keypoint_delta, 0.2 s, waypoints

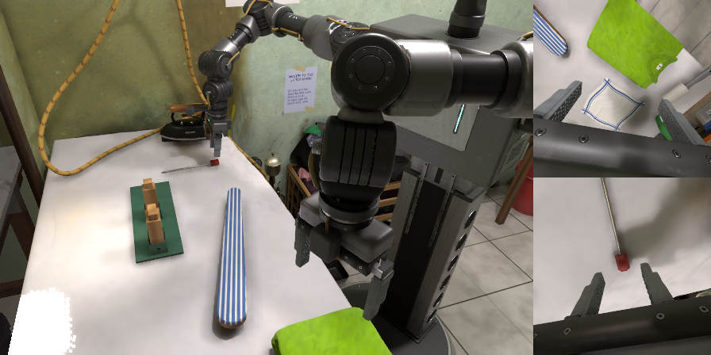R -161 697 1170, -10 100 -3, -31 0 95, 52. L 101 430 372, 0 100 0, 67 0 -74, 110. Base. Camera 763, 1 57 82, 100 -2 0

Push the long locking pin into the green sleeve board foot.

R495520500 L500499500 B500500500
